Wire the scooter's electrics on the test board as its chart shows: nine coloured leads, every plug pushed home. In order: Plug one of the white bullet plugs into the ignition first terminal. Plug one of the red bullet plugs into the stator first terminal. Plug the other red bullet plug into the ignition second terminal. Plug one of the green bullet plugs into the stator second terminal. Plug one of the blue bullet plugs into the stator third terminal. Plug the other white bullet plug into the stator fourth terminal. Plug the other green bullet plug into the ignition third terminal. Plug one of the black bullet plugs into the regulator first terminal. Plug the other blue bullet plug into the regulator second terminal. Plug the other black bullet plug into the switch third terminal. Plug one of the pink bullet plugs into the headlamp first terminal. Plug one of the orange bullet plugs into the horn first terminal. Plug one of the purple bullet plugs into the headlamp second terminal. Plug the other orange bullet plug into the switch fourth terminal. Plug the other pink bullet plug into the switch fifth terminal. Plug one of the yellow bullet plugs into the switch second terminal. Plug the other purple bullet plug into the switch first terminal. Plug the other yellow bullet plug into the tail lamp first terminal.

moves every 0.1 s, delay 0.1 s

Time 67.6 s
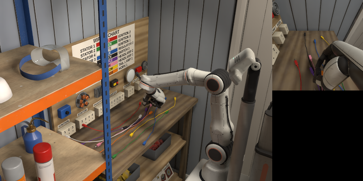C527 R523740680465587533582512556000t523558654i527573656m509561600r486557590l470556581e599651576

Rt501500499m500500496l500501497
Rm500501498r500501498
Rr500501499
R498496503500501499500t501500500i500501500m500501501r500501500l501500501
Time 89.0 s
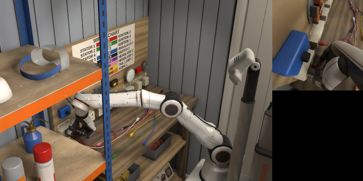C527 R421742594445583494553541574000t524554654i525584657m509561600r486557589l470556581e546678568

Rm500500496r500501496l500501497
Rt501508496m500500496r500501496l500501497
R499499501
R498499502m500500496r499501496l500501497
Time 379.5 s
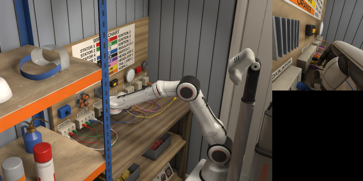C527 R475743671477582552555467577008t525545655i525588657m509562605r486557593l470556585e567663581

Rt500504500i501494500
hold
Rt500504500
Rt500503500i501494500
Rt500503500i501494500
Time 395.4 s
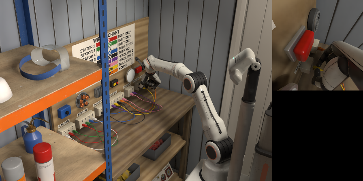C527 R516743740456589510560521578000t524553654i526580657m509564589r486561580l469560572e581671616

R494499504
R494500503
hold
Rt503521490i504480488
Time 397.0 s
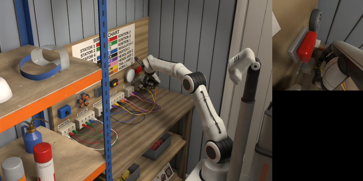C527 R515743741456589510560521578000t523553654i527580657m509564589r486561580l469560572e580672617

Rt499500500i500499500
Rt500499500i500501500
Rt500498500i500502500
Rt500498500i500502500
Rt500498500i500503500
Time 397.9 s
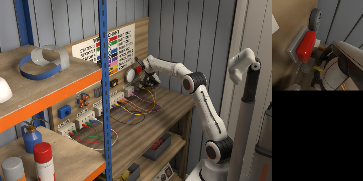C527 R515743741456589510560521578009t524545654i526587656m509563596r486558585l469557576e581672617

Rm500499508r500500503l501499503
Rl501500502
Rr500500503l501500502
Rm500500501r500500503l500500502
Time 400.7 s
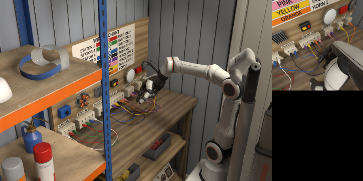C527 R509716649449577461481534592041t522524671i521609671m509562605r486557594l470555585e615650560

hold
hold
R500500501
hold
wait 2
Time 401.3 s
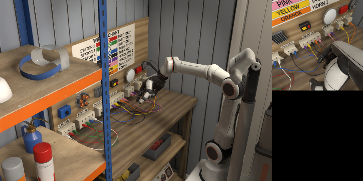C527 R509716649449577461481534592041t522524671i521609671m509562605r486557594l470555585e615650560

hold
hold
hold
hold
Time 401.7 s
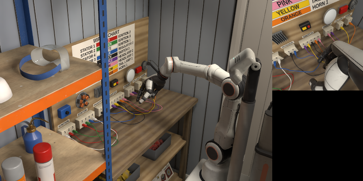C527 R509716649449577461481534592041t522524671i521609671m509562605r486557594l470555585e615650560

hold
hold
hold
hold
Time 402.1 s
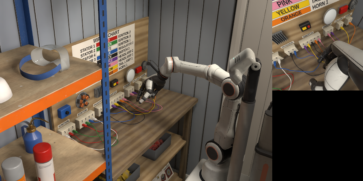C527 R509716649449577461481534592041t522524671i521609671m509562605r486557594l470555585e615650560

done
